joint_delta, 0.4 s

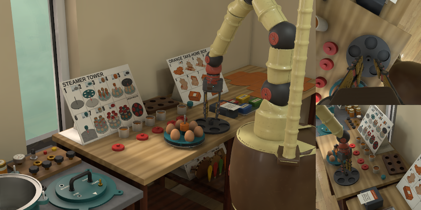R joints 45 -2 40 111 0 31 45, 325 -291 68, 0 0 -100, -100 0 0, 37. Torso joints 226. Base. Camera 75 1824 928, 22 -91 -36, -97 -24 0

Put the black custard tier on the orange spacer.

R500502502500500497500500 B500500500
